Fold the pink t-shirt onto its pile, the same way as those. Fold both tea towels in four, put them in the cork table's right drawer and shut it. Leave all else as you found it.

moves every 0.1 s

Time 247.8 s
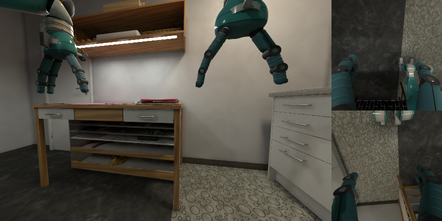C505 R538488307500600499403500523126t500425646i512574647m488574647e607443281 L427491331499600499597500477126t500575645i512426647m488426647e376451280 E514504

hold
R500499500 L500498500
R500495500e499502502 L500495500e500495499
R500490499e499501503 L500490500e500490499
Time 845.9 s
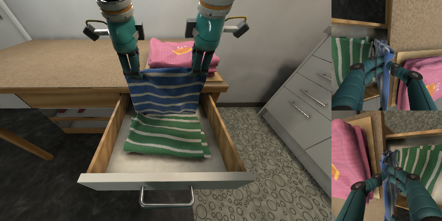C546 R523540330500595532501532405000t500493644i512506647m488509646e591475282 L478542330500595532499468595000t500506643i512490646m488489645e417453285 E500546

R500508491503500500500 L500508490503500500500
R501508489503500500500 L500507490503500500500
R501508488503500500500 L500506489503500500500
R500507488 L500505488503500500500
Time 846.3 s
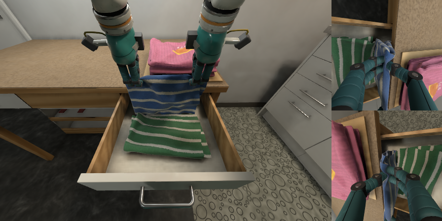C546 R524543325500593536501536407000t500493644i512506647m488509646e593478281 L478545326500593536499464593000t500506643i512490646m488489645e416455285 E500546

R500506489502500500500 L499505489502500500500
R500506489503500500500 L499505489502500500500e500500500
R500508489 L500505489502500500500
R501508490502500500500 L501505490502500500500
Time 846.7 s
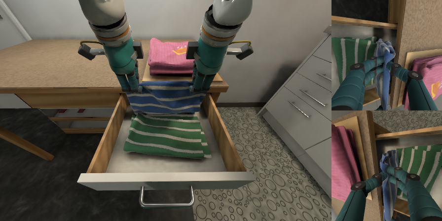C546 R524546321500592539501539408000t500493644i512506647m488509646e595480280 L478547321500592539499461592000t500506643i512490646m488489645e415455284 E500546

R500508490 L500506490502500500500
R500509490502500500500 L500506490502500500500
R500509490 L500506490
R500508491501500500500 L500506491501500500500
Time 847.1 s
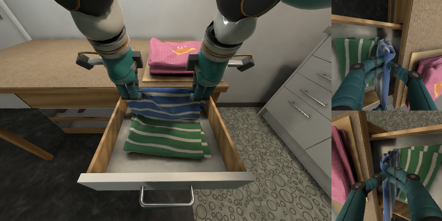C546 R524550317500591541501541409000t500493644i512506647m488509646e596483278 L478549317500591541499459591000t500506643i512490646m488489645e415458284 E500546

R500505495 L500504494
R500502498501500500500
hold
hold
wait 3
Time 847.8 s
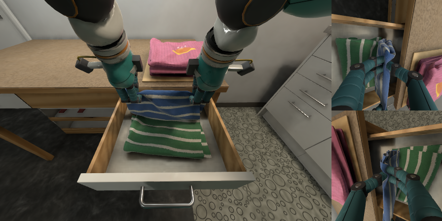C546 R524551315500591542501542409000t500493644i512506647m488509646e596484278 L478550315500591541499459591000t500506643i512490646m488489645e415459284 E500546

hold
R500504496 L500502497501500500500
R500508492 L500505493
R500509490 L500507490501499500500
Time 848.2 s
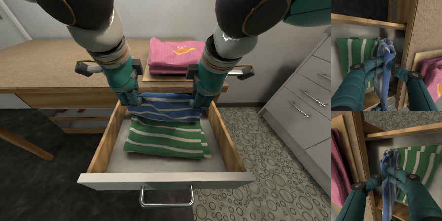C546 R524553313500591542501542409000t500493644i512506647m488509646e596485278 L478552313500591542499458591000t500506643i512490646m488489645e415460284 E500546

R500508491501500501500 L500506491
R501509491 L500507491
R501509491 L500508490e502504500
R500509491 L500509490
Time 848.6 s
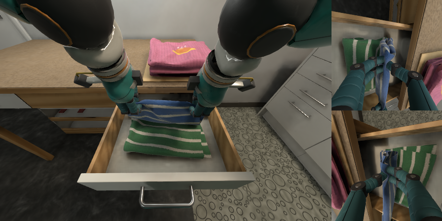C546 R524557309499590543501543410000t500493644i512506647m488509646e597488276 L478555309499590543498457590000t500506643i512490646m488489645e415463285 E500546

R500509491 L500508491
R500511490 L499509491
R500509491 L500509491
R500509491 L500509491
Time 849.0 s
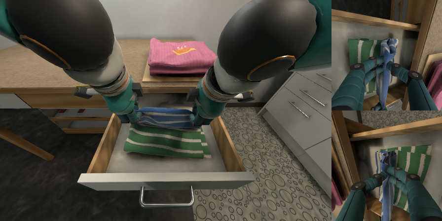C546 R524561305499591542501542409000t500493644i512506647m488509646e597491275 L478559305499590543498457590000t500506643i512490646m488489645e416466285 E500546

R500509491 L500509491
R500510491 L500509491
R500510491 L500509491
R500509491 L500509492
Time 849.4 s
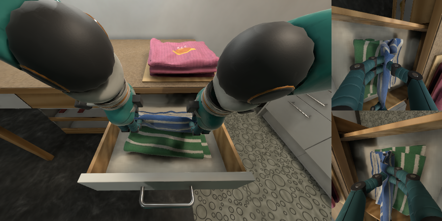C546 R524566301499591542501542409000t500493644i512506647m488509646e597495273 L478563301499590543498457590000t500506643i512490646m488489645e416470284 E500546

R501509492499500500500 L500510492499500500500
R501510492498500500500 L500510492498501500500e503505501
R500510492498500499500 L500510492498500500500e503504501
R500510491497500499500 L500510492498500500500
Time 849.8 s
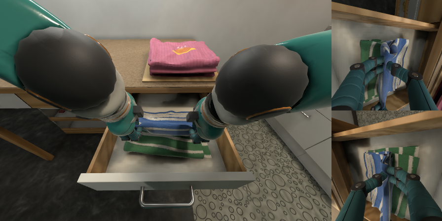C546 R524570297500592540501540408000t500493644i512506647m488509646e596497272 L479567298499591540499460591000t500506643i512490646m488489645e417473285 E500546

R500509492497500500500 L499509492497500500500
R500510492497500500500 L500510492497500500500
R500510492497500500500 L500510492497500500500
R500510492497500500500 L500510492497500500500
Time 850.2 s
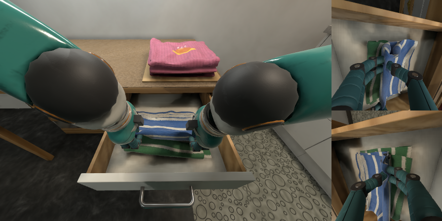C546 R524574293500593535501535407000t500493644i512506647m488509646e596499271 L478572294499593536499464593000t500506643i512490646m488489646e417476284 E500546

R500510493497500500500 L500509493497500500500
R501506496 L500506495
hold
R500500500
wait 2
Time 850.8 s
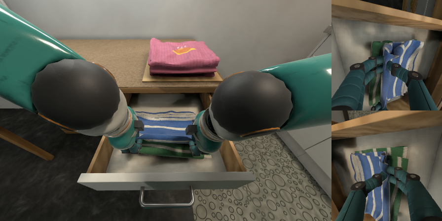C546 R524576292500594534501534406000t500493644i512506647m488509646e596501271 L478574292499594534499466594000t500506643i512490646m488489646e418478284 E500546

R500502497499500500500 L500502497499500499500
R500505494 L500505494497500499500
R500507493498500500500 L500507492
R500507493498500500500 L500507492498500500500
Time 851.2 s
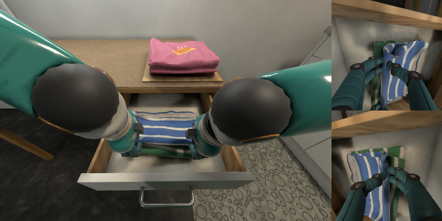C546 R524578290500595532501532405000t500493644i512506647m488509646e596502270 L479576290500595532498468595000t500506643i512490646m488489646e417479283 E500546

R500507492498500500500 L500507492498500500500
R500506493 L500506494498500500500e504502500
R500503496499500500500 L500504497
L500501499
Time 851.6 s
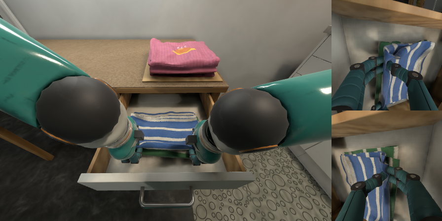C546 R524581287500595530501530405000t500493644i512506647m488509646e595503269 L479578287500596529499471596000t500505643i512490646m488489646e418481283 E500546

hold
R500500500
hold
Rt500520489 Li500517492
R501500500499500500500t500511493i500489493m500491495 L500500500499500500500t500491494i500509495m500508496
R501499499497500500500t500493499i500507498m500506499 L500499500498501501500t500509500i500494499m500494500
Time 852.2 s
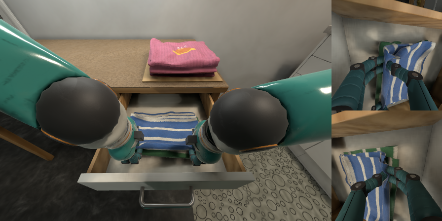C546 R524581287500596529501529404000t500493644i512506647m488510646e596503269 L479579287500596529499471596000t500506643i512489646m488489646e418481283 E500546

R500499499496500500500t500480501i500519499m500516500 L500499500497501501500t500522502i500484500m500485501
R500499500497500500500t500478502i500521500m500518501 L500499499496500500500t500524503i500482501m500483502
R500499499497500500500t500483502i500517501 L500499499496499499500t500518502m500487501
R500499499496500500500t500493501i500508501m500506501 L500499500497500500500t500507500i500494500m500494500
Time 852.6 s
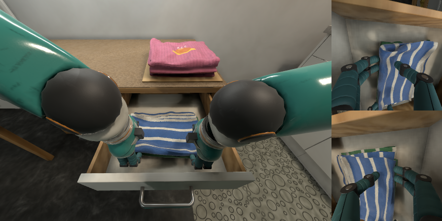C546 R524580286500597524501524403035t500473645i512525646m488525646e596502270 L479578287500597524499476597037t500528646i512474646m488474647e418479283 E500546

R500499500496500500500i500502500 L500499500497500500500i500498500
R500499500497500500500 L501499499496500500500
R500499499497500500500 L500499500496500500500
R500499499496500500500 L500499500497500500500
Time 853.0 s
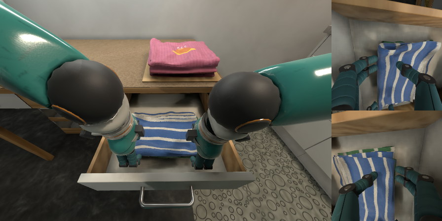C546 R524580286500598519501519402039t500471646i512527646m488527647e596501271 L479578286500598518499482598040t500529645i512472646m488472646e418478284 E500546

R500499500496500500500 L500499499497500500500
R500499500497500500500 L500499499497500500500
L500500500498500500500
L500500500
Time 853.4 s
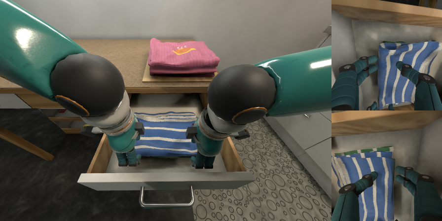C546 R524580286500599514501514401038t500471646i512527646m488527647e595500271 L479577286500599515499485599040t500529645i512472646m488472646e418477284 E500546

hold
hold
R500488500 L500488500
R500476500 L500476499e497481502
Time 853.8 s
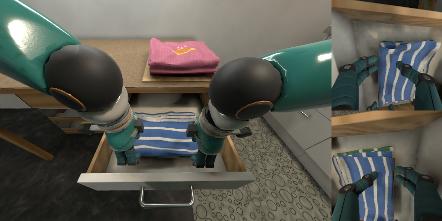C546 R524576286500599515501515401038t500471646i512527646m488527647e596499272 L479574286500599514499486599040t500529645i512472646m488472646e417476284 E500546

R500472500 L500473499e497477502
R500475498 L499475499
R500477498 L499476499
R500478498501500500500 L498477499
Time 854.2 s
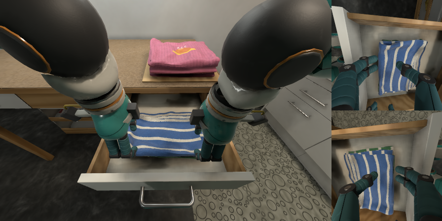C546 R524565285500599515501515401038t500471646i512527646m488527647e597493274 L478563286500599514499486599040t500529645i512472646m488472646e415467284 E500546

R502479496502500500500 L495478499
R506480492503500499500 L490479499
R509482489504500500500 L485480499
R510483487504500500500 L480481499e481480491
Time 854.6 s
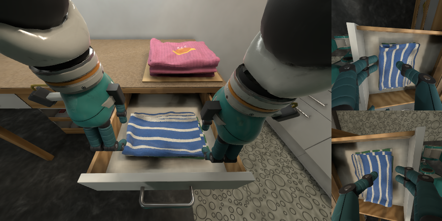C546 R527556281500598520501520402038t500471646i512527646m488527647e600489274 L473553285500599515499485599040t500529645i512472646m488472646e410460282 E500546

R512485485504500500500 L477482499e478479488
R512487485504500500500 L477485499
R509492490 L485491499
hold
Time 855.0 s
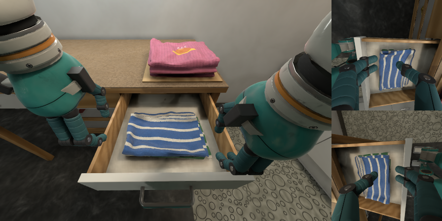C546 R531552277500597524501524403038t500471646i512527646m488527647e605487272 L465548285500599514499486599040t500529645i512472646m488472646e401453277 E500546

hold
hold
hold
hold
B499502500
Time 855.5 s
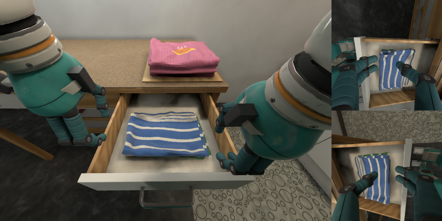C546 R531552277500597524501524403038t500471646i512527646m488527647e605487272 L465548285500599514499486599040t500529645i512472646m488472646e401453277 E500546

B495506500
B489512501
B483519501
B479524501
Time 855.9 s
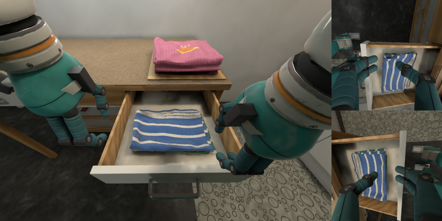C546 R531552277500597524501524403038t500471646i512527646m488527647e606487273 L465548285500599514499486599040t500529645i512472646m488472646e402453278 E500546

B475528501
B472531501
B471533502
B470534502
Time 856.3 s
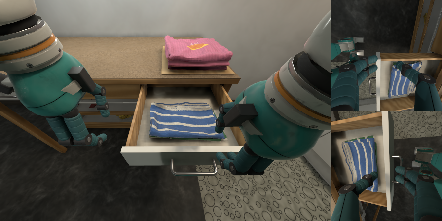C546 R531552277500597524501524403038t500471646i512527646m488527647e605487272 L465548285500599514499486599040t500529645i512472646m488472646e401453277 E500546

B471534501
B472532501
B475528501
B479524501
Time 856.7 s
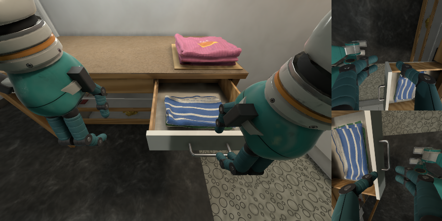C546 R531552277500597524501524403038t500471646i512527646m488527647e607487273 L465548285500599515499485599040t500529645i512472646m488472646e403453279 E500546

B483519501
B488513501
L501500501 B494507501
hold
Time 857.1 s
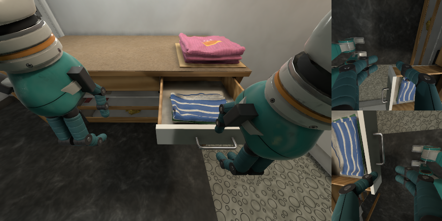C546 R531552277500597524501524403038t500471646i512527646m488527647e605487272 L466548285500599515499485599040t500529645i512472646m488472646e401453278 E500546

R501501501500500500500
hold
hold
hold
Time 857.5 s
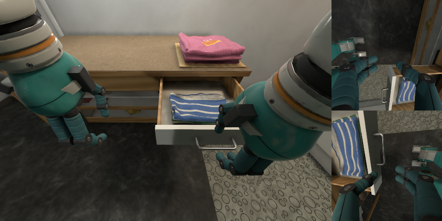C546 R531552277500597524501524403038t500471646i512527646m488527647e605487272 L465548285500599514499486599040t500529645i512472646m488472646e401453277 E500546

R505506498507500500500t500503499i500499500m500498499
R510513497514500500500t500510497i500493498m500492498
R511515496517501500500t500503500i500498500m500498500
R511515496518501500500t500510497i500492498m500492498
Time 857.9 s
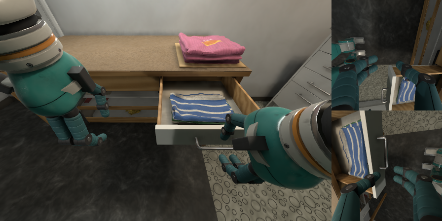C546 R535557276500590543501543410029t500477644i512523646m488523646e606492268 L465548285500599514499486599040t500529645i512472646m488472646e401453277 E500546

R509515496517500500500t500498501i500500501m500500501
R508516497517500500500t500505499i500496499m500496499
R506517498517500501500t500496502i500502501m500502501
R505518498518500500500m500502501
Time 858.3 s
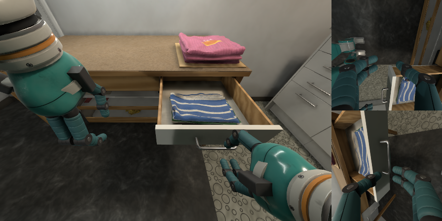C546 R539564275500576565500565424025t500479645i512521646m488521646e608502262 L465548285500599514499486599040t500529645i512472646m488472646e401453277 E500546

R505518500518500500500i500502501
R505519503517500500500
R504520505517500500500
R504520507517500500500
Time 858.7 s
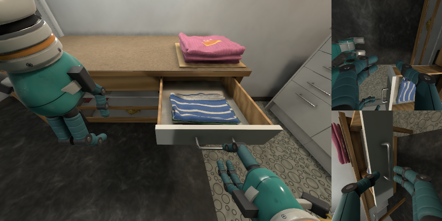C546 R541573277501557582500582443029t500476646i512523646m488523647e605512256 L465548285500599514499486599040t500529645i512472646m488472646e401453277 E500546

R504521508517500500500
R502520508516500500500
R501513505510499500500
hold
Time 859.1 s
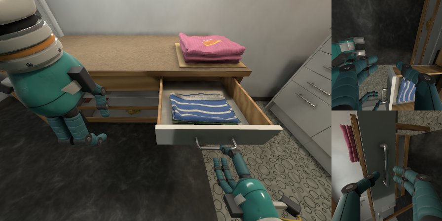C546 R542579280500540592500592460029t500476646i512523646m488523647e602519251 L465548285500599514499486599040t500529645i512472646m488472646e401453277 E500546

hold
hold
R500502506
R500504511499501500500
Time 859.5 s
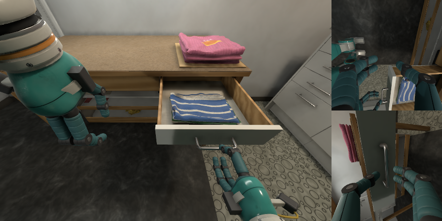C546 R542580282500541591500591459029t500476646i512523646m488523647e602519252 L465548285500599514499486599040t500529645i512472646m488472646e401453277 E500546

R501505513
R500506513
R500506513
R500505512
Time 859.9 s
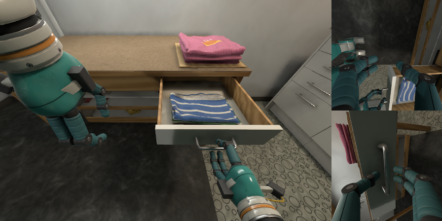C546 R542582287501541591500591459029t500476646i512523646m488523647e601518253 L465548285500599514499486599040t500529645i512472646m488472646e401453277 E500546

R500503507
R500501502
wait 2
Rt500505500i500496500m500495500
hold
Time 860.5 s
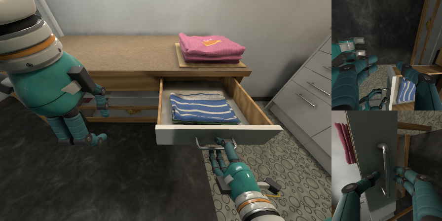C546 R542583288501541591500591459028t500477646i512522646m488522647e601518253 L465548285500599514499486599040t500529645i512472646m488472646e401453277 E500546

Rt500505500i500496500m500495500
Rt500505500i500496500m500495500
Rt500505500i500496500m500495500
Rt500505500i500496500m500495500
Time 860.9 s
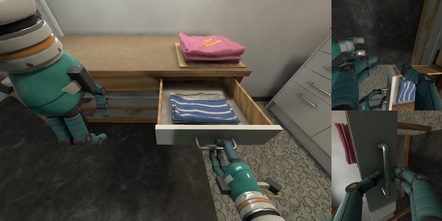C546 R542583288501541591500591459015t500484646i512517646m488516647e601518253 L465548285500599514499486599040t500529645i512472646m488472646e401453277 E500546

Rt500505500i500495500m500494500
Rt500505500i500496500m500494500
Rt500505500i500495500m500494500
Rt500505500i500495500m500494500
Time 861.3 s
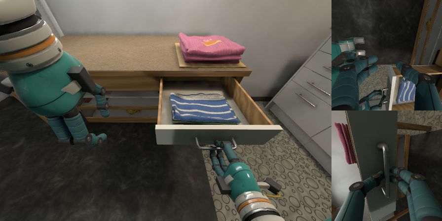C546 R542583288501541591500591459004t500490646i512512646m488509647e601518253 L465548285500599514499486599040t500529645i512472646m488472646e401453277 E500546

Rt500505500i500495500m500495500
Rt500500499i500495500m500498500
Rt500499499i500495500m500499499
R500500500t500507497i500496498m500494497
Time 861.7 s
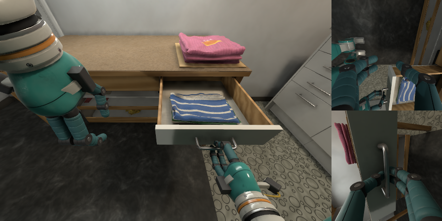C546 R542583288501541591500591459000t500490645i512507647m488507647e601518253 L465548285500599514499486599040t500529645i512472646m488472646e401453277 E500546

R500500500500500501500t500520491i500489494m500485493
Rt500529483i500482489m500478488
Rt500529481i500479488m500476486
Rt500526483
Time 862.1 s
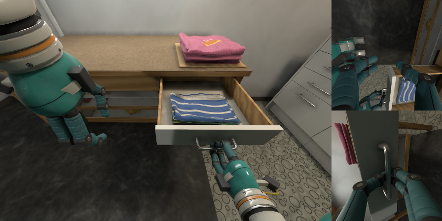C546 R542583290501541591499591459000t500497643i512504645m488503646e601518253 L465548285500599514499486599040t500529645i512472646m488472646e401453277 E500546

Rt500524484
Ri500482490m500479488
hold
hold
R500500494
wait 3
R500501498
R500501501500499499500
R500501505
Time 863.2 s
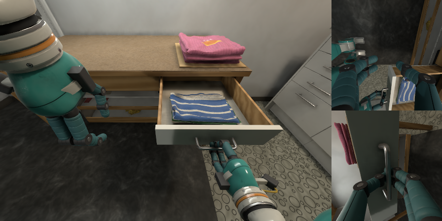C546 R542583291500541591500591459000t500499643i512503644m488501645e601517254 L465548285500599514499486599040t500529645i512472646m488472646e401453277 E500546

R500501509t500523484e497497506
R500500512501500500500e497496507
R500500515
R500499518502500500500
